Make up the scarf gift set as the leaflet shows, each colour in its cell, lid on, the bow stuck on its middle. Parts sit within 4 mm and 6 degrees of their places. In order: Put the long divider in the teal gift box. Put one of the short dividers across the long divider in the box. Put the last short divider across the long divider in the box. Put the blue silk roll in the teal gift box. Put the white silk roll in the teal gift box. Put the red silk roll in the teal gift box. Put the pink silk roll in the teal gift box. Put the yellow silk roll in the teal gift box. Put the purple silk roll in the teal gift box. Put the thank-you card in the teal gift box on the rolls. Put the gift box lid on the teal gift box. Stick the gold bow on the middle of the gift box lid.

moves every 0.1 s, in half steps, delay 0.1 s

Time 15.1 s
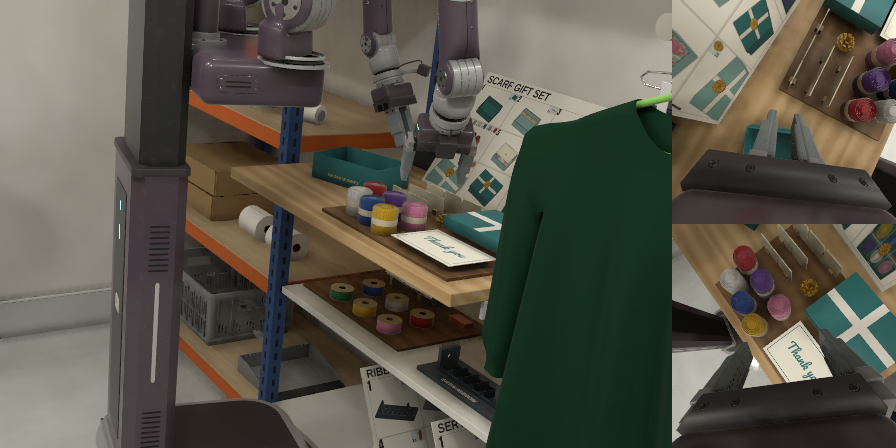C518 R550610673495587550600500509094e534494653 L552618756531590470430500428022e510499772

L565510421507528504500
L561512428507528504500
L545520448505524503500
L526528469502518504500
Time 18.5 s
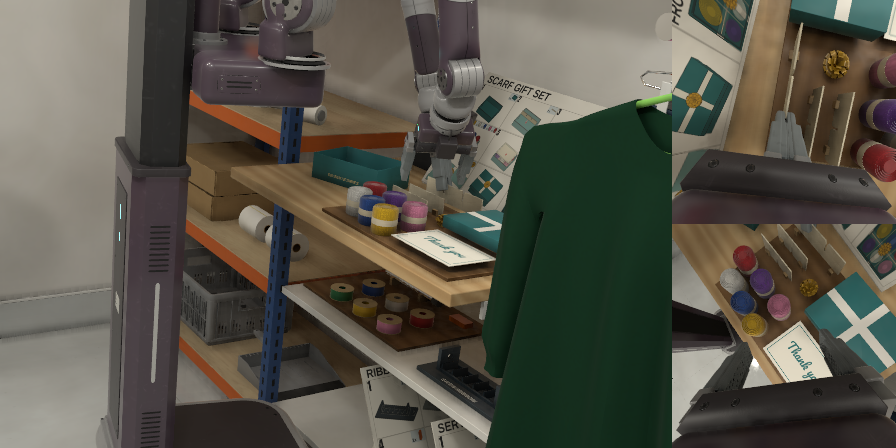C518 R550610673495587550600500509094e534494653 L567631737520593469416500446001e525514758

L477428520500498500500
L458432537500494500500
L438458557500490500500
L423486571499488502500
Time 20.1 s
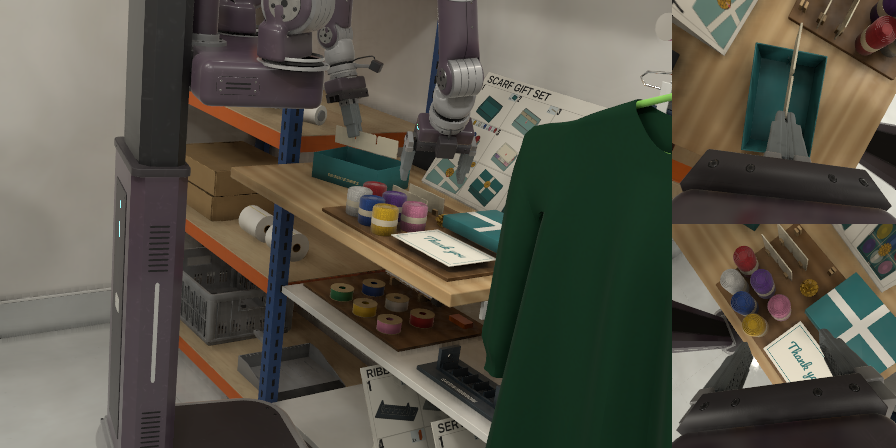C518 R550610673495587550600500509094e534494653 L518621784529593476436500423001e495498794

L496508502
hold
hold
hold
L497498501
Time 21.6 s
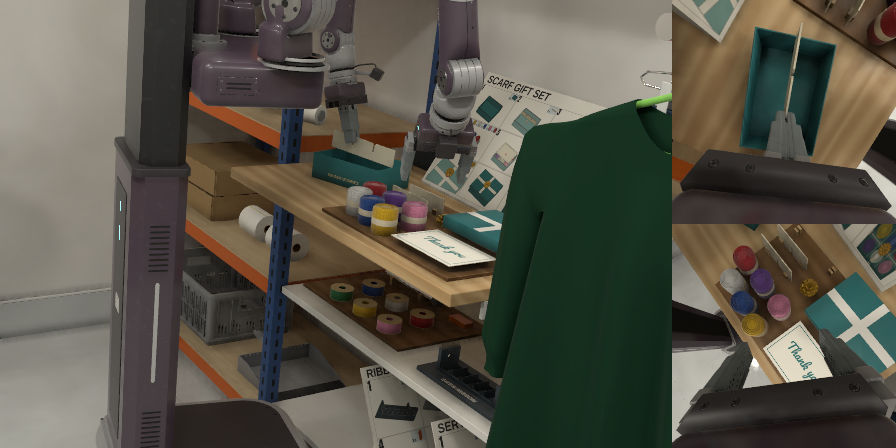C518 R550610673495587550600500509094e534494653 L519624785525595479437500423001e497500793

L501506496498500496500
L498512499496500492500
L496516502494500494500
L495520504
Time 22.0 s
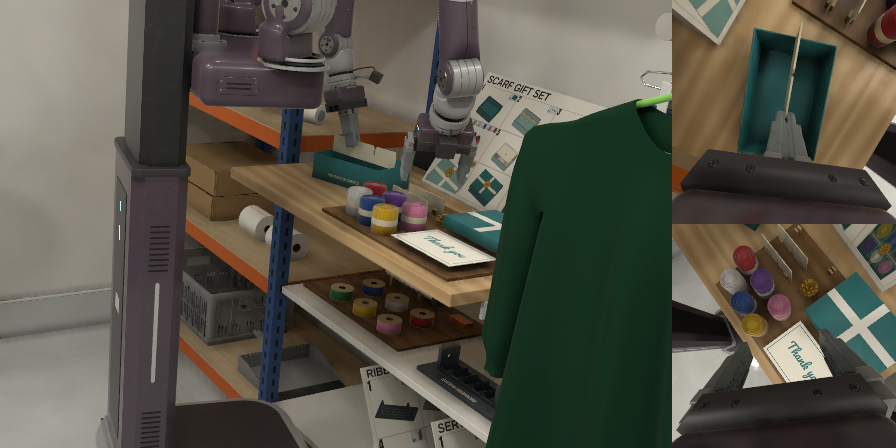C518 R550610673495587550600500509094e534494653 L518627785528593476436499423001e497503795

L498522503499500497500
L497524501
L497526501
L497528501
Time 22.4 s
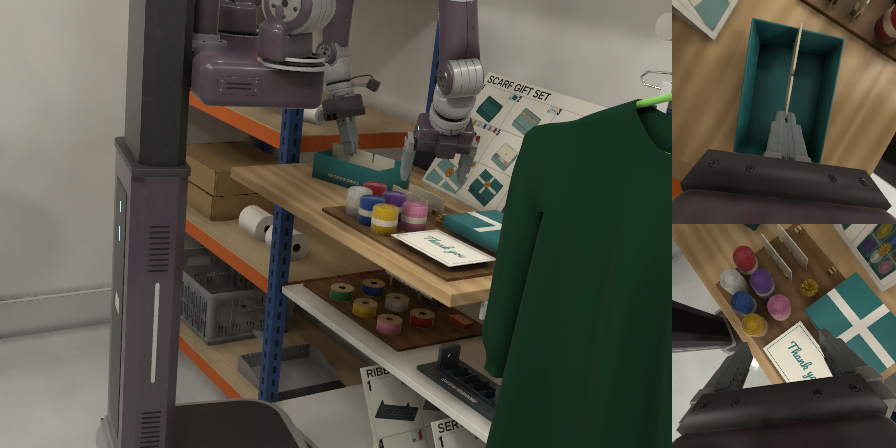C518 R550610673495587550600500509094e534494653 L519631785528593477436500423002e497508796

L494534501
L495534504
L498522503
L498512499
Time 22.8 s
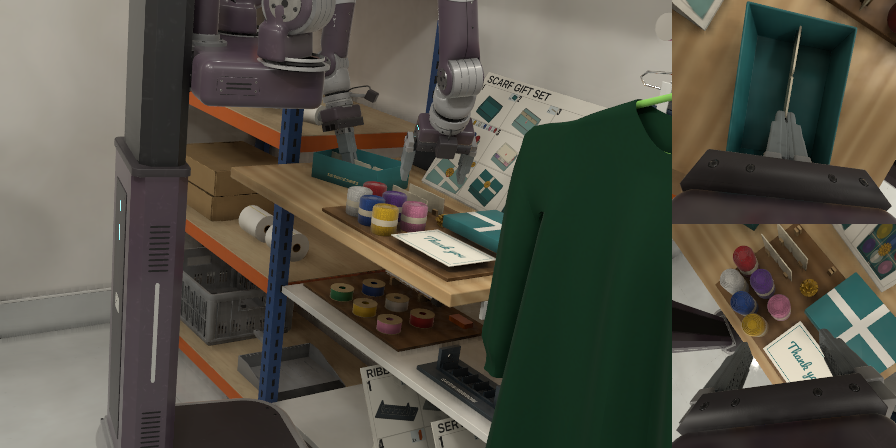C518 R550610674495587550600500509094e534494653 L518637785529592475436500423001e498514797

hold
L498504499
hold
hold
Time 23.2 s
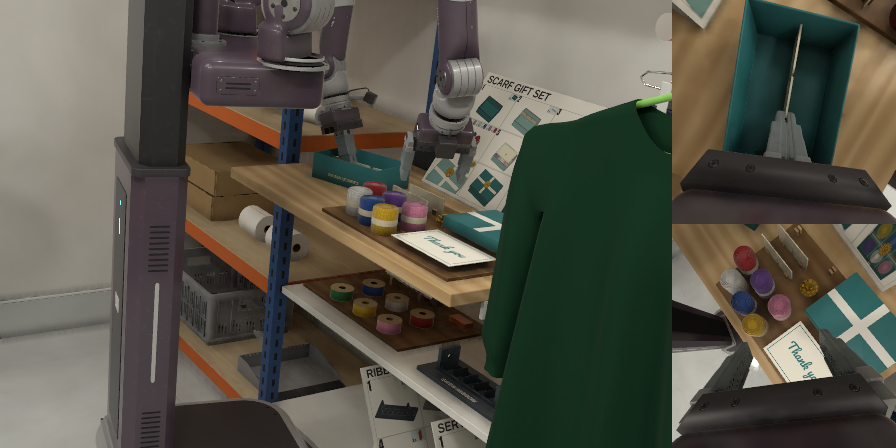C518 R550610673495587550600500509094e534494653 L518638785530592475436500423001e498515797

hold
L498498499500500500500
hold
hold
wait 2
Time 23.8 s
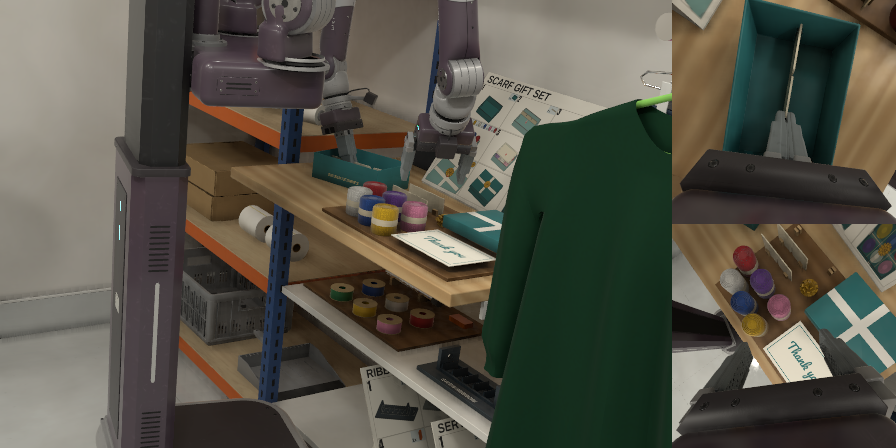C518 R550610673495587550600500509094e534494653 L518638785530592475436500423001e498515797

L497500501500500500514
hold
hold
L499498502
L497494501
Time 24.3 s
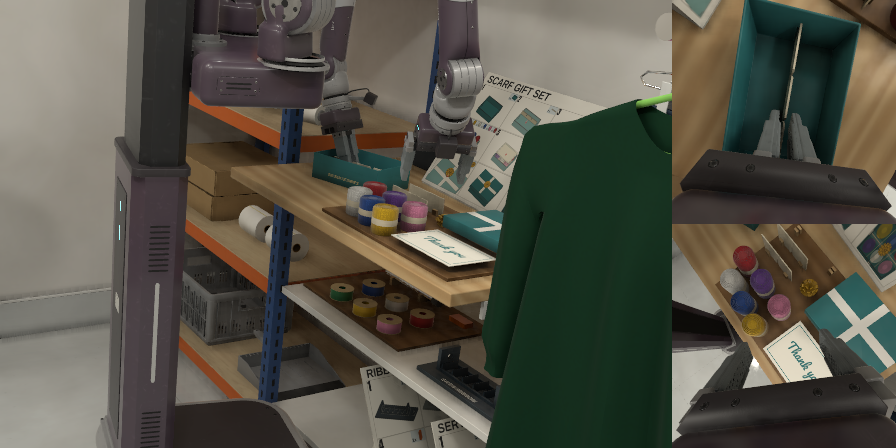C518 R550610673495587550600500509094e534494653 L518638785530592475436500423015e498515797

L497480501501500503500
L498460499
L501432496
L506420484500502500500
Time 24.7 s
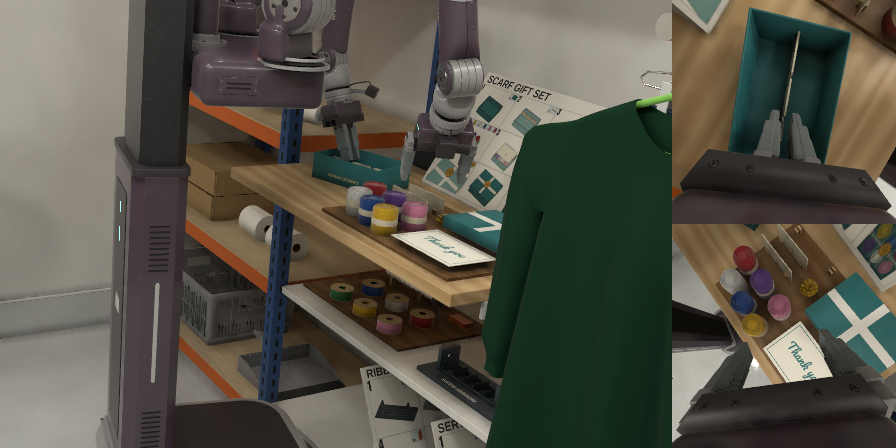C518 R550610673495587550600500509094e534494653 L518628784529593476436500423015e497507796

L518436455500508500500
L533462426500512500500
L543482408498516499500
L546490403498516499506
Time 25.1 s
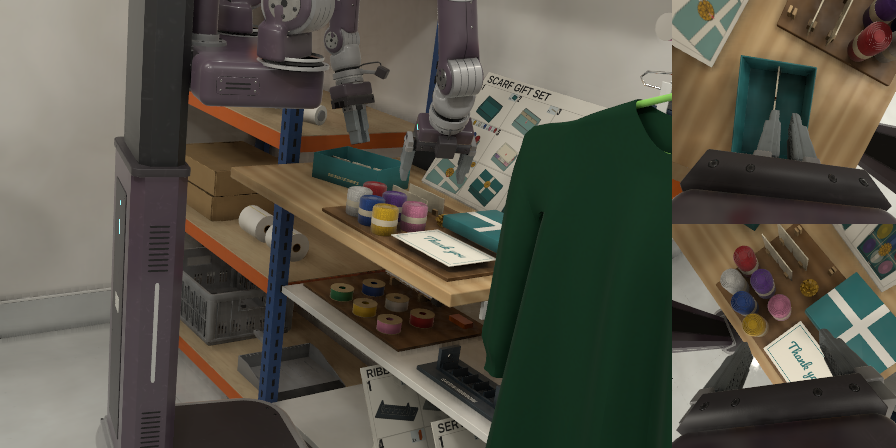C518 R550610673495587550600500509094e534494653 L526621769526593474430500429015e499498783

L543496404498516499500
L541496403498516499500
L543496404498516499500
L543498404498516499500
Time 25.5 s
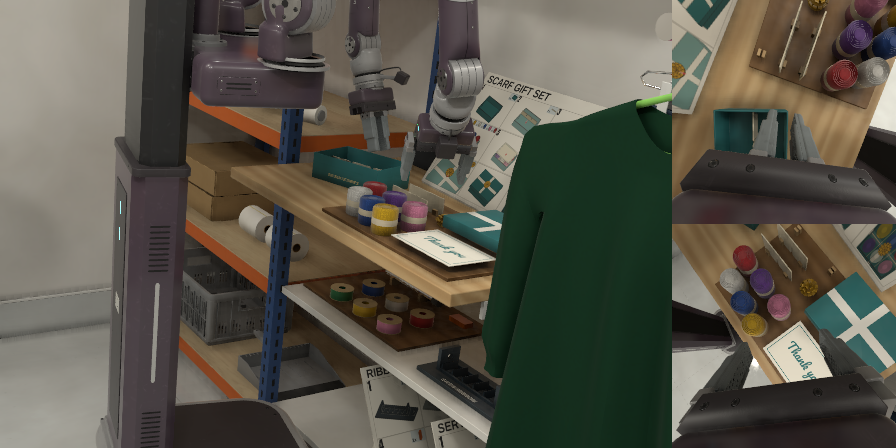C518 R550610673495587550600500509094e534494653 L534620752524593472423500436021e505498767

L541500410498516499500
L535506420498516499500
L524516444498512499500
L513524470498508499500
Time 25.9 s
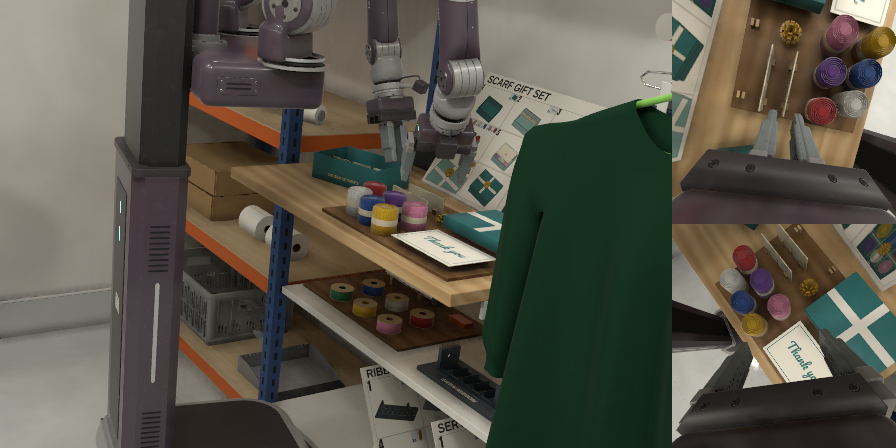C518 R550611673495587550600500509094e534494653 L541622736521593470417500444021e510501756

L506522487498506499500
L501514496
L498506499498502499500
hold
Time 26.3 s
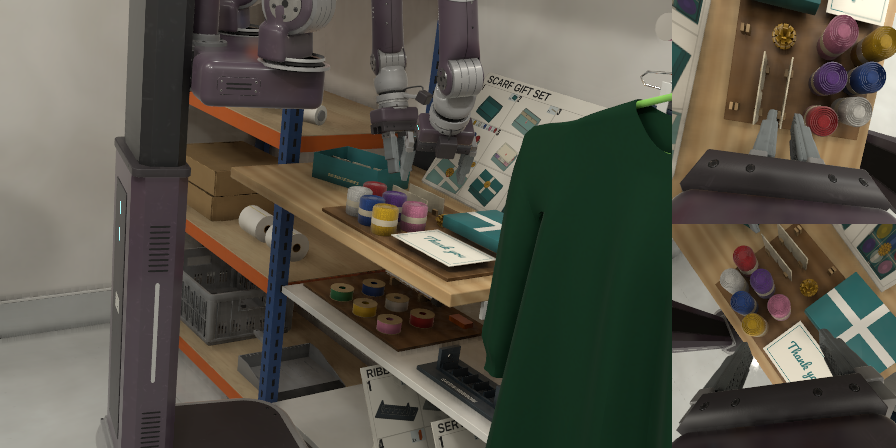C518 R550610673495587550600500509094e534494653 L542626734520593469416500446021e512505755

hold
hold
hold
L504512491
L510526482
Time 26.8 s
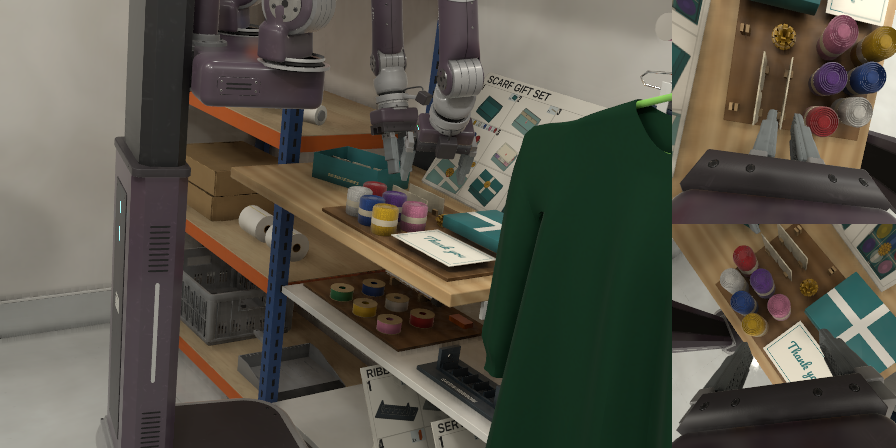C518 R550610673495587550600500509094e534494653 L543628732520593469415500447021e512506754

L508534484
L505530489
L502528494
L501524498
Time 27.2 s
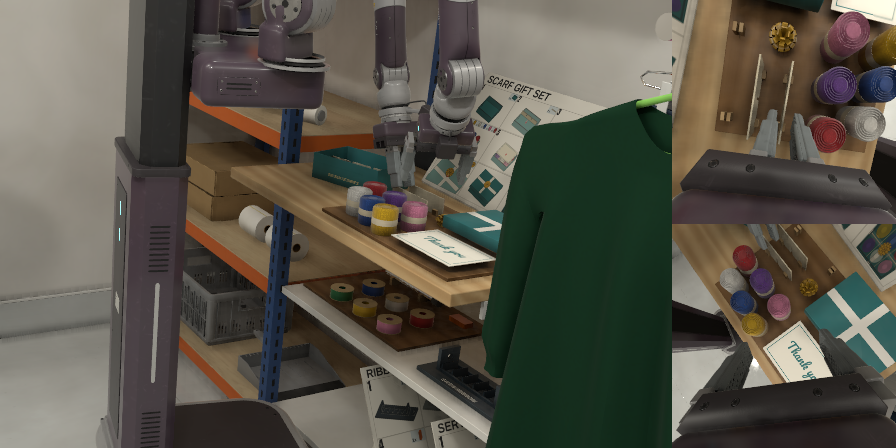C518 R550610673495587550600500509094e534494653 L545634730520593469416500446021e515513752

L500520500
L500514500
L497508501
hold
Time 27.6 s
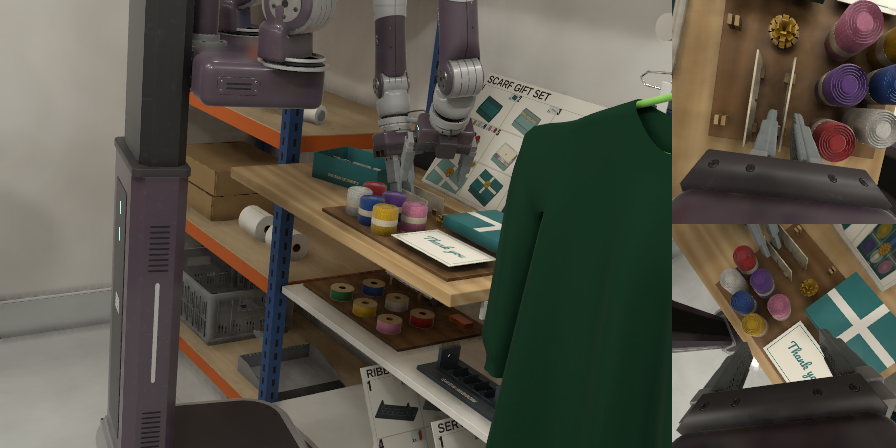C518 R550610673495587550600500509094e534494653 L545637730520593469416500446021e515516752

hold
hold
L499498502500500500478
hold
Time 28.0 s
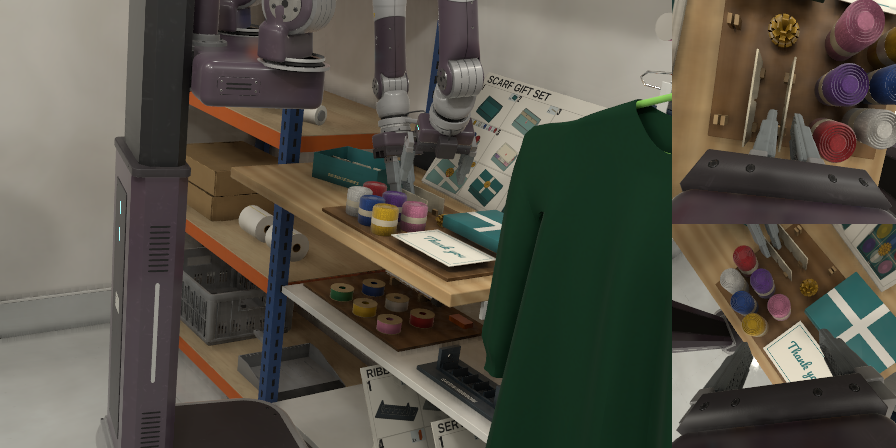C518 R550610673495587550600500509094e534494653 L545637730520593469416500446004e515516752

hold
hold
hold
hold
L497480501
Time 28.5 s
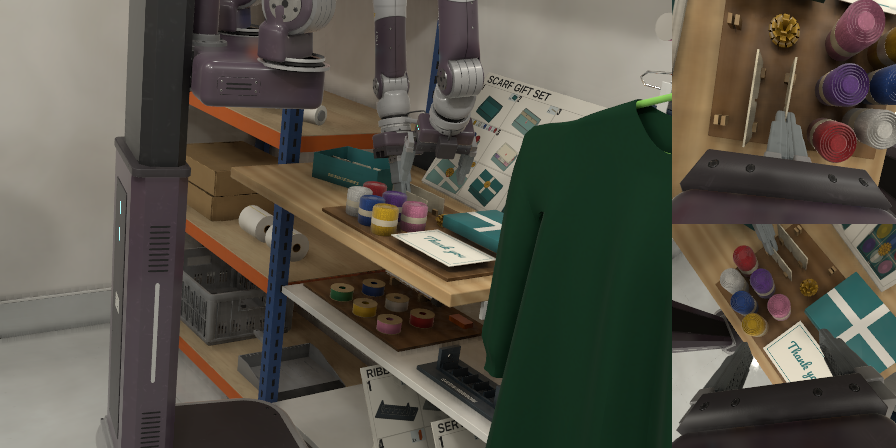C518 R550610673495587550600500509094e534494653 L545637730520593469416500446001e515516752

L497460501
L497442501
L496432502
L494430513499508502500
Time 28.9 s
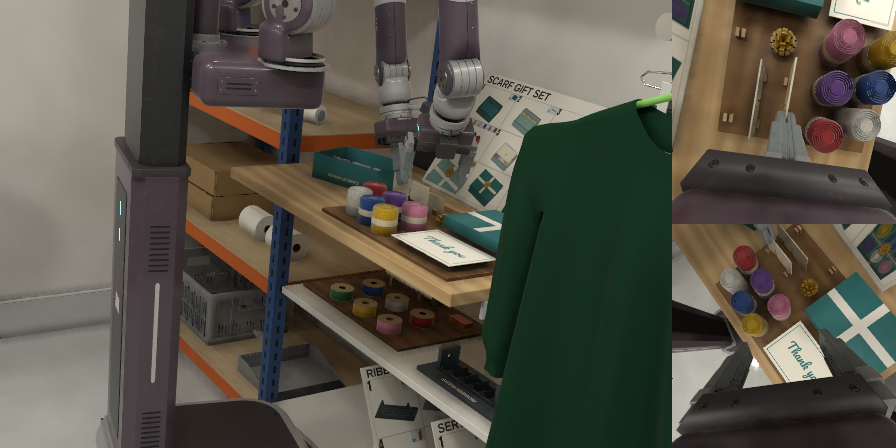C518 R550610673495587550600500509094e534494653 L545624730520593468415500447001e513506752

L489438527499516502500
L488462540499526502500
L488484547500534500500
L484498552500538500500
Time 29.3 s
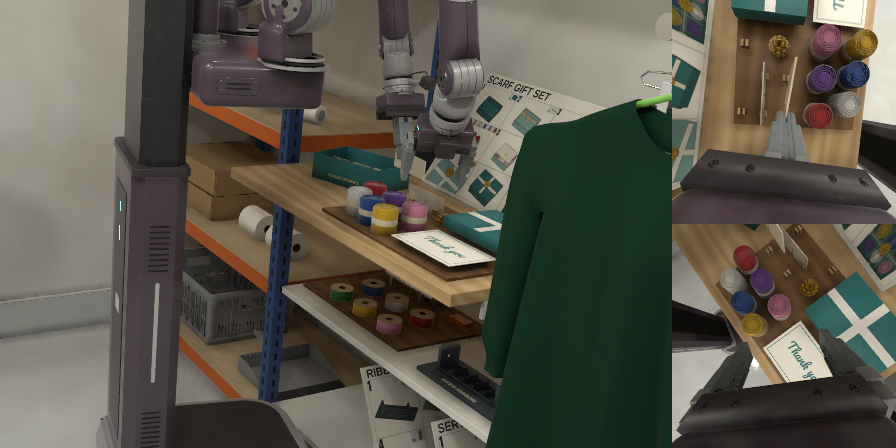C518 R550610673495587550600500509094e534494653 L543618737514593465408500462001e513498759

L483500554502540501500
L484500557502540501500
L484502557500538500500
L484502557500538500500
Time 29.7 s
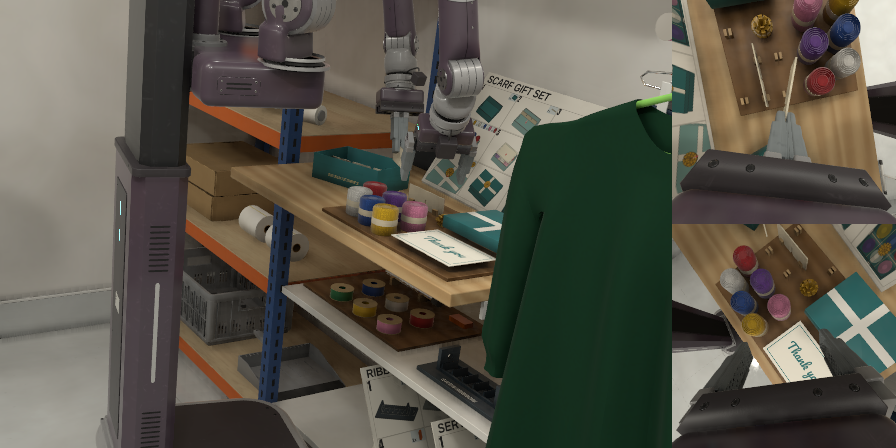C518 R550610673495587550600500509094e534494653 L540618750503593462400500492001e515498769

L484502557500538500500
L484500557500538500500
L484500557500538500500
L484500557502538501500
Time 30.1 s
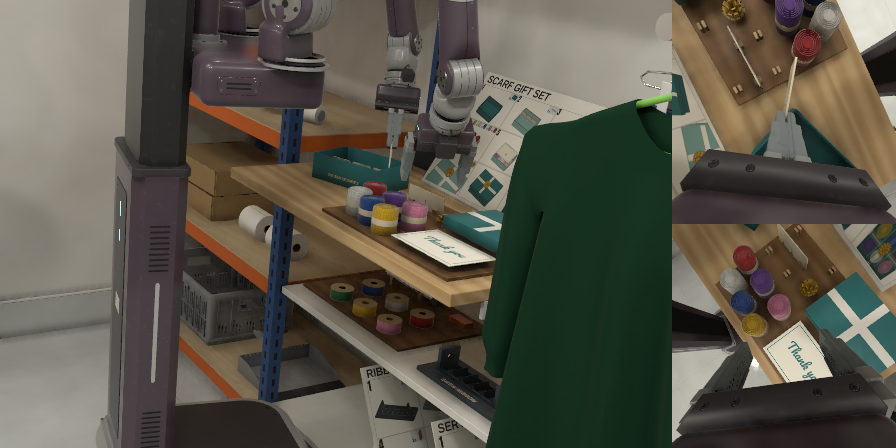C518 R550610673495587550600500509094e534494653 L538618760494592462401500517001e516500777

L484500557502538501500
L485500558501540498500
L485502558501540498500
L486504553502538501500
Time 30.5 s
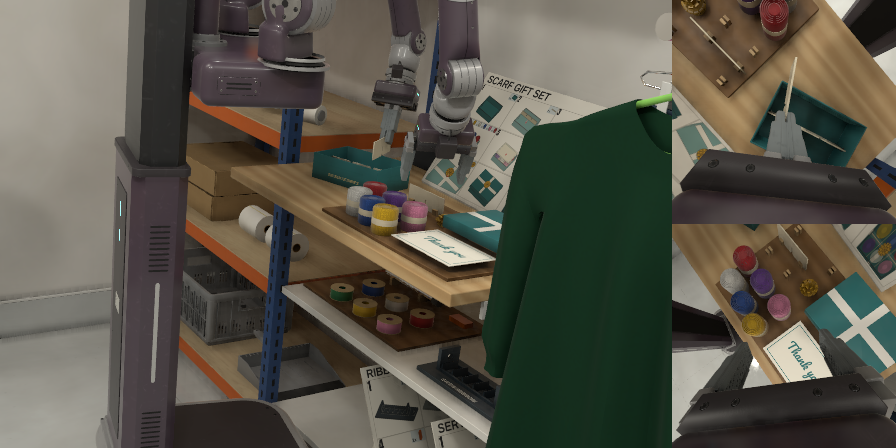C518 R550610673495587550600500509094e534494653 L535619772484593466410501543001e516502784

L487508544502534501500
L492512530500528500500
L494514516500520500500
L497512505501512498500
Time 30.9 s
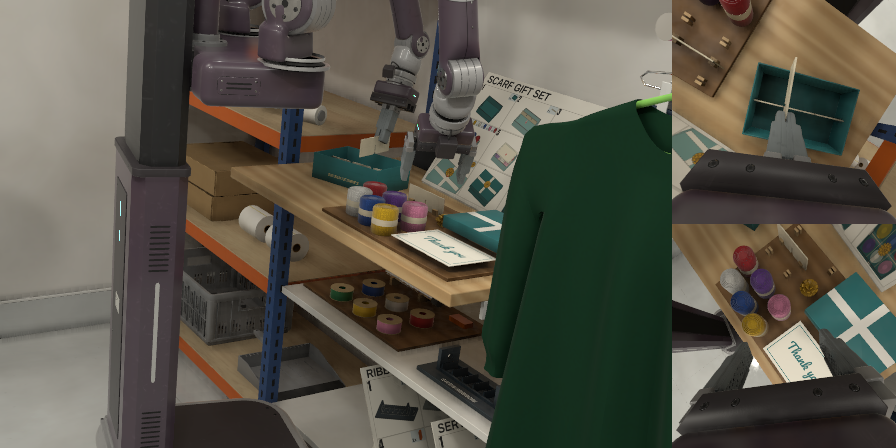C518 R550610673495587550600500509094e534494653 L533621779476592470421500562001e517505787

L497508501501508498500
hold
hold
hold
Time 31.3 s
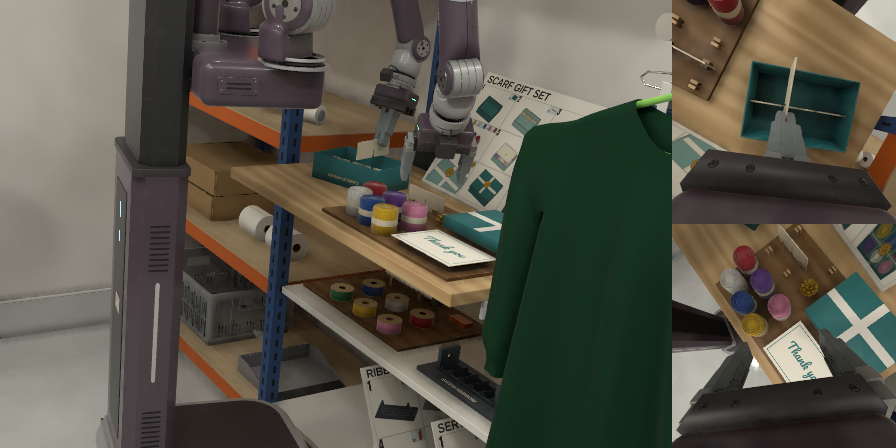C518 R550610673495587550600500509094e534494653 L533622779476593471423500564001e518506787

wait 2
L499498502504500498500
L501500503509500494500
L502500501510500492500
L500500500509500494500
L499504502
